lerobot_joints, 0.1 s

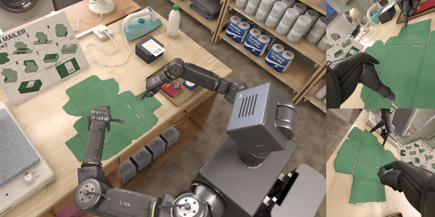R joints 38 39 -35 87 73 -64 -34, 568 -188 919, 5 7 -100, 56 83 9, 0, tips 28 66 80, 24 89 104, 5 34 54, -8 32 50, -18 32 46. L joints 64 29 -73 81 61 -53 12, 605 57 928, -2 -2 -100, -77 63 0, 60, tips 13 11 103, 13 -88 104, 5 -37 62, -9 -33 56, -18 -32 51. Torso joints 777. Base. Camera 80 405 1945, 32 -46 -83, -74 -66 9
{"right_j1.pos": 37.6, "right_j2.pos": 39.0, "right_j3.pos": -35.5, "right_j4.pos": 87.5, "right_j5.pos": 72.6, "right_j6.pos": -64.3, "right_j7.pos": -33.7, "right_grip.pos": 0, "right_thumb_x.pos": 27.7, "right_thumb_y.pos": 65.9, "right_thumb_z.pos": 79.5, "right_index_x.pos": 23.8, "right_index_y.pos": 88.8, "right_index_z.pos": 104.3, "right_middle_x.pos": 4.7, "right_middle_y.pos": 33.8, "right_middle_z.pos": 54.0, "right_ring_x.pos": -8.1, "right_ring_y.pos": 31.9, "right_ring_z.pos": 49.5, "right_little_x.pos": -18.3, "right_little_y.pos": 31.6, "right_little_z.pos": 45.8, "left_j1.pos": 63.9, "left_j2.pos": 29.0, "left_j3.pos": -73.5, "left_j4.pos": 81.3, "left_j5.pos": 61.3, "left_j6.pos": -53.0, "left_j7.pos": 12.3, "left_grip.pos": 75, "left_thumb_x.pos": 12.7, "left_thumb_y.pos": 10.6, "left_thumb_z.pos": 103.2, "left_index_x.pos": 12.7, "left_index_y.pos": -87.6, "left_index_z.pos": 104.3, "left_middle_x.pos": 5.4, "left_middle_y.pos": -36.5, "left_middle_z.pos": 62.4, "left_ring_x.pos": -8.5, "left_ring_y.pos": -33.3, "left_ring_z.pos": 56.0, "left_little_x.pos": -17.9, "left_little_y.pos": -32.4, "left_little_z.pos": 50.7, "t1.pos": 776.6, "forward.pos": 0.0, "left.pos": 0.0, "turn_left.pos": 0.0}

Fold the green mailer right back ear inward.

{"right_j1.pos": 37.6, "right_j2.pos": 39.0, "right_j3.pos": -35.5, "right_j4.pos": 87.4, "right_j5.pos": 72.6, "right_j6.pos": -64.2, "right_j7.pos": -33.8, "right_grip.pos": 0, "right_thumb_x.pos": 27.6, "right_thumb_y.pos": 65.9, "right_thumb_z.pos": 79.4, "right_index_x.pos": 24.2, "right_index_y.pos": 91.9, "right_index_z.pos": 102.1, "right_middle_x.pos": 4.7, "right_middle_y.pos": 33.8, "right_middle_z.pos": 53.9, "right_ring_x.pos": -8.1, "right_ring_y.pos": 32.0, "right_ring_z.pos": 49.4, "right_little_x.pos": -17.7, "right_little_y.pos": 31.7, "right_little_z.pos": 46.2, "left_j1.pos": 64.7, "left_j2.pos": 27.2, "left_j3.pos": -74.7, "left_j4.pos": 80.7, "left_j5.pos": 60.2, "left_j6.pos": -52.9, "left_j7.pos": 12.2, "left_grip.pos": 74, "left_thumb_x.pos": 12.6, "left_thumb_y.pos": 10.4, "left_thumb_z.pos": 103.3, "left_index_x.pos": 12.6, "left_index_y.pos": -89.1, "left_index_z.pos": 104.2, "left_middle_x.pos": 5.4, "left_middle_y.pos": -37.0, "left_middle_z.pos": 62.4, "left_ring_x.pos": -8.4, "left_ring_y.pos": -33.2, "left_ring_z.pos": 56.4, "left_little_x.pos": -17.6, "left_little_y.pos": -32.4, "left_little_z.pos": 50.6, "t1.pos": 777.4, "forward.pos": 0.0, "left.pos": -0.1, "turn_left.pos": 0.0}
